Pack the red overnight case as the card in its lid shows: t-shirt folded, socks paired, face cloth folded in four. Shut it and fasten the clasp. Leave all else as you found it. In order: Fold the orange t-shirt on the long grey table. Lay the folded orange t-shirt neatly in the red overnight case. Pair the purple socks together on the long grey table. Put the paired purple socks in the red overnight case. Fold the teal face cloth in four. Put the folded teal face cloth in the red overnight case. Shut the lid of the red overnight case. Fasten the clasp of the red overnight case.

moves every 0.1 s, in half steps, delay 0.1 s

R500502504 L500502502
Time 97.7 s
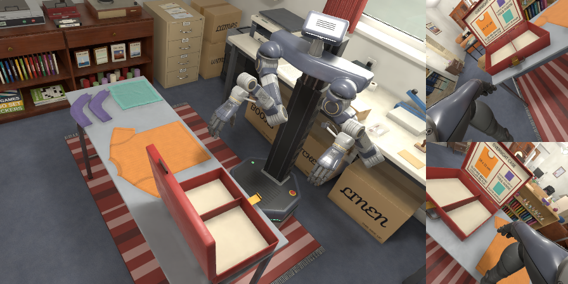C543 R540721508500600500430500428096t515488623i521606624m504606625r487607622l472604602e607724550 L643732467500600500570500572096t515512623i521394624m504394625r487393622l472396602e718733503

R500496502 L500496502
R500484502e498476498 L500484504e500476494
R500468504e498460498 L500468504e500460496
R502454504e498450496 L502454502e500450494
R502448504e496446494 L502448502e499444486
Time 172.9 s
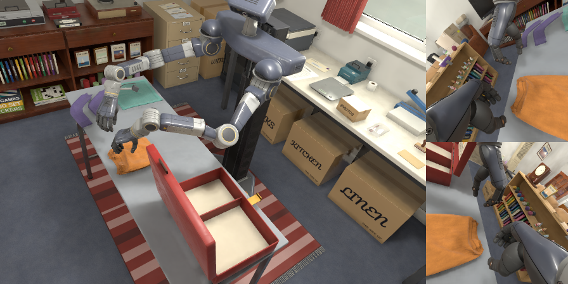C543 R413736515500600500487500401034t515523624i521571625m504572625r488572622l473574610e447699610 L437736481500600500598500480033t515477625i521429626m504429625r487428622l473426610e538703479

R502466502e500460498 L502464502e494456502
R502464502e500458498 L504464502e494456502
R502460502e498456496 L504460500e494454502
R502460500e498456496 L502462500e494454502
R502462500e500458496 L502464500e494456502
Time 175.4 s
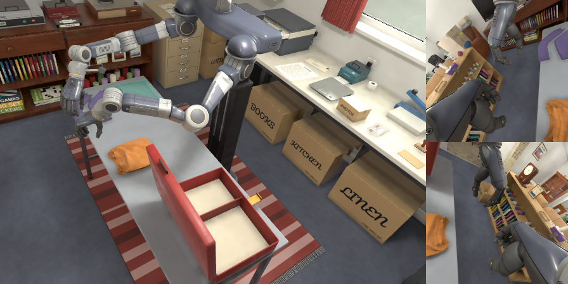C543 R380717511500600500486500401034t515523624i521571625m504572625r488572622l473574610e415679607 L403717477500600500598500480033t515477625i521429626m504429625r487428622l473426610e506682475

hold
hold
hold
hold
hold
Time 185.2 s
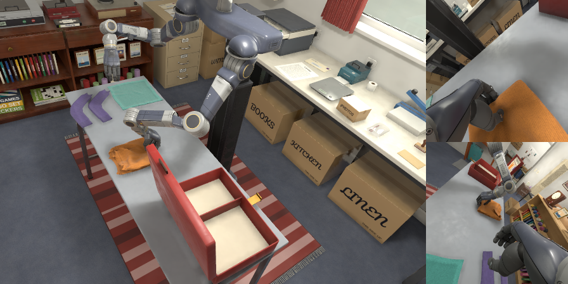C543 R402722592500600500530500404034t515523624i521571625m504572625r488572622l473574610e445697663 L456774517486598490419483443012t516463621i521438624m504433624r488434622l472433609e508700487

L500502498t500495499i500504499m500504500r500504500l500504500
L498502498t500495499i500504499r500504500l500503500
L498502498t501495499i500504499m500503499r500503500l500503500
L498502498i500504499m500503499r500503500l500503500
L498502496t501495498i500505499
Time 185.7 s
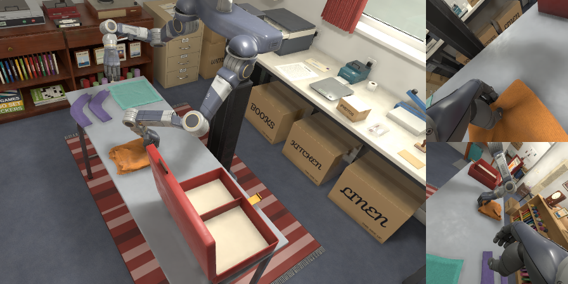C543 R401722592500600500530500404034t515523624i521571625m504572625r488572622l473574610e445697663 L455774517486598490419483443005t516459621i521441624m504438624r488440622l472438609e507700488

Lm500502500r500502499l500502500
L500502498t500495498m500502500
L498502498i500505499r500502500
L498502496t500494499l500501500
L498502496m500502500
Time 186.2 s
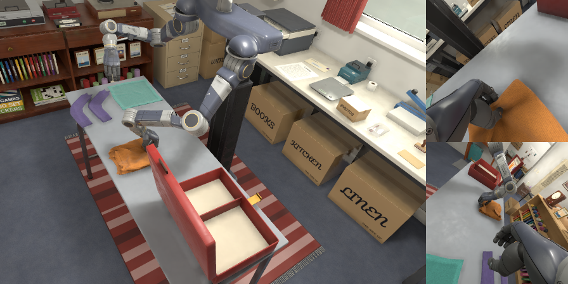C543 R402722592500600500530500404034t515523624i521571625m504572625r488572622l473574610e445697663 L454774516486598490419483443003t516459621i521442624m504440624r488442622l472440609e506699488

Li500505498r500502500l500502500
L500502498t501493497i500506498m500503499
Li499507498r500503499l500502500
hold
Lt501493498
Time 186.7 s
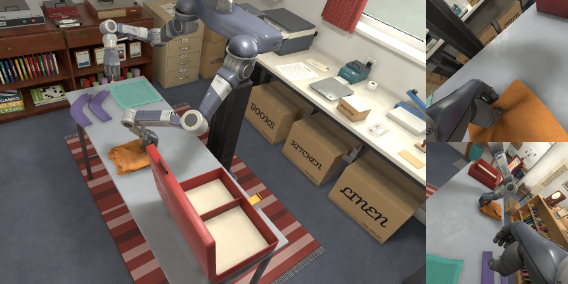C543 R401722592500600500530500404034t515523624i521571625m504572625r488572622l473574610e445697663 L453774516486598490419483443001t516458622i520442625m504442624r488445621l472443609e506699488

hold
Li500506498
Li500507498m500502500
Lt501492497l500501500
L502500500m500503500
L502496500r500502500
L500490498t501491497i500508498
L498486496l500501500
L500484498m501503499
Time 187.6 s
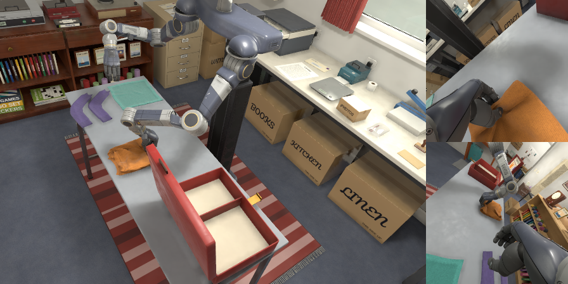C543 R401722592500600500530500404034t515523624i521571625m504572625r488572622l473574610e445697663 L453772515486598490419483443001t516459622i521443625m504443625r488446622l472444609e506699487

L500482498t501490497r500501500
L498480498i499508497l500501500
L496478496m500503499r500501500
L496474496498500502500t501490496i499509497m500504498r500501500
L494468496498500504500i500509497l500501500
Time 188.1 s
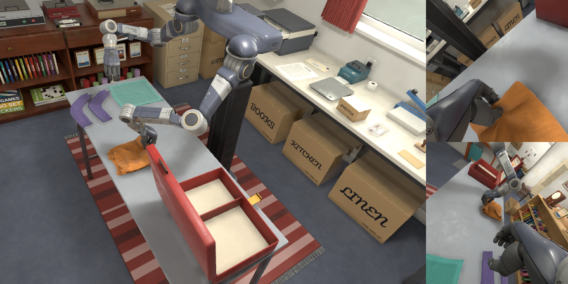C543 R401722592500600500530500404034t515523624i521571625m504572625r488572622l473574610e445697663 L452765515485598489420482443000t516458623i520443625m504443625r488447622l472446609e506697486

L494466494498500504500r500501500
L493462491498500504500e493478485
L491458491498500504500e491474485
L489456489498500504500
L487454489498500504500
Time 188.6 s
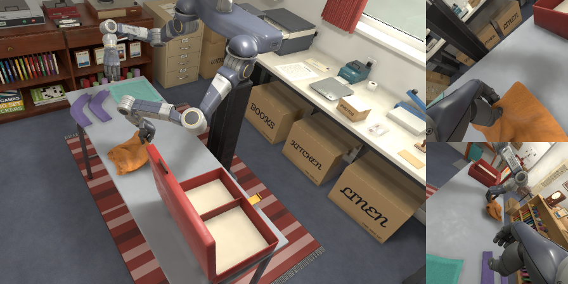C543 R401722592500600500530500404034t515523624i521571625m504572625r488572622l473574610e445697663 L449754512482597487420478444000t516458623i521443625m504443625r488448622l472446609e505692482

L487454489
L487452489498498504500
L485450487
L485450487498498502500
L485452487498498502500
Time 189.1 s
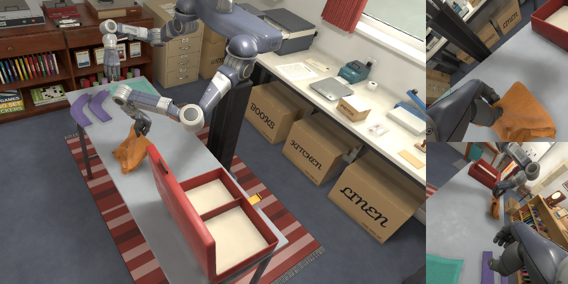C543 R401722592500600500530500404034t515523624i521571625m504572625r488572622l473574610e445697663 L444740509479597485422475443000t516458623i521443625m504443625r488448622l472446609e502686480

L487454487498498502500e487466491
L491456489498496502500e487458485
L495458492e491454483
L498460494500496502500e491454485
L502464496500496500500e495454486
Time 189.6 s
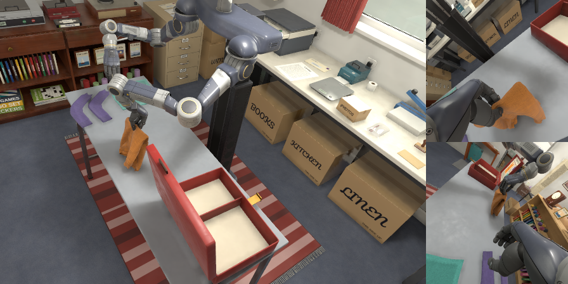C543 R401721592500600500530500404034t515523624i521571625m504572625r488572622l473574610e445697663 L441728506479596483424473441000t516458623i521443625m504443625r488448622l472446609e500676477

L502468498502496498500e495466492
L502470500502496498500e494468494
L502472500502496498500e496468494
L504478498502496498500e498472494
L504482498500496500500
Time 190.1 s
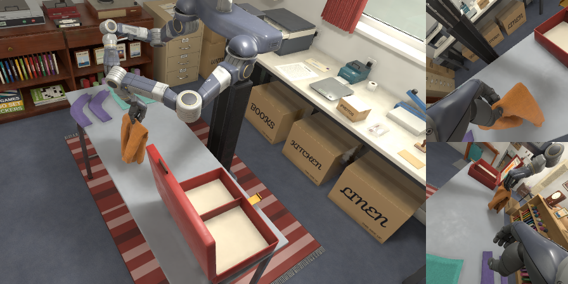C543 R401722592500600500530500404034t515523624i521571625m504572625r488572622l473574610e445697663 L441719506481597484426475438000t516458623i521443625m504443625r488448622l472446609e499668474

L504482498500496500500
L504484498
L502488498502498498500e494480500
L502492500e498480498
hold
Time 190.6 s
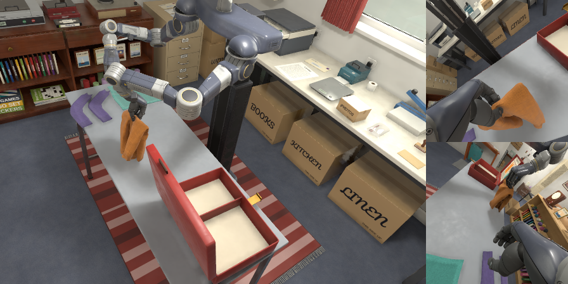C543 R401722592500600500530500404034t515523624i521571625m504572625r488572622l473574610e445697663 L441715506482597484427476436000t516458623i521443625m504443625r488448622l472446609e499664474

hold
L504502498
hold
hold
hold
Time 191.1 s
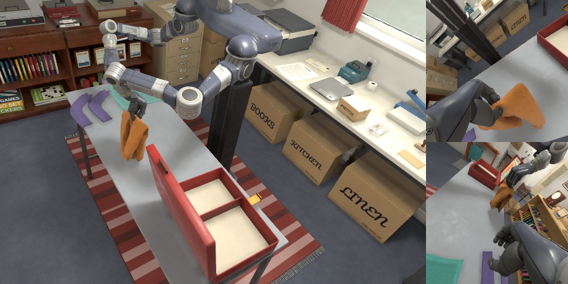C543 R401722592500600500530500404034t515523624i521571625m504572625r488572622l473574610e445697663 L441715506482597484427476436000t516458623i521443625m504443625r488448622l472446609e499664474

hold
hold
hold
hold
hold
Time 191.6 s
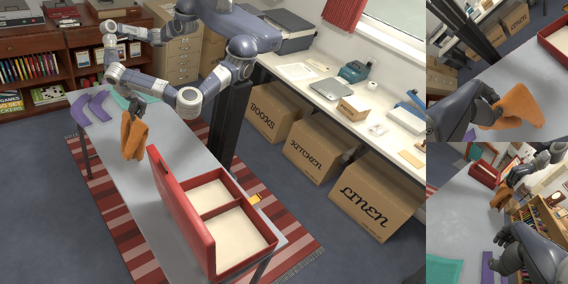C543 R401722592500600500530500404034t515523624i521571625m504572625r488572622l473574610e445697663 L441715506482597484427476436000t516458623i521443625m504443625r488448622l472446609e499664474

hold
hold
hold
hold
hold
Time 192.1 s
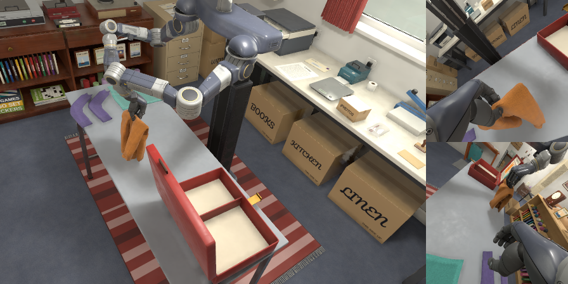C543 R401722592500600500530500404034t515523624i521571625m504572625r488572622l473574610e445697663 L441715506482597484427476436000t516458623i521443625m504443625r488448622l472446609e499664474

L504498498500496500500
L506496498500492500500
L506494498500490500500
L504494498500490500500
L504494498502490500500
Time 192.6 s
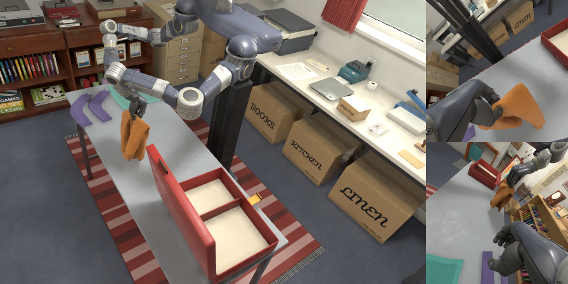C543 R401722592500600500530500404034t515523624i521571625m504572625r488572622l473574610e445697663 L442714505484597483431476431000t516458623i521443625m504443625r488448622l472446609e500664473

L506492498502490500500
L506492498502490500500
L506492498500488500500
L506492498500486500500
L506492498502486500500
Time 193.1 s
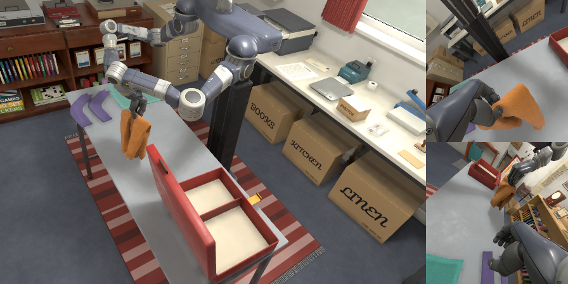C543 R401722592500600500530500404034t515523624i521571625m504572625r488572622l473574610e445697663 L443712505486597483439477424000t516458623i521443625m504443625r488448622l472446609e502665472

L506492498502486498500
L506490496502486498500
L506490496502484500500
L508490497502482500500e511490491
L510488497502480498500
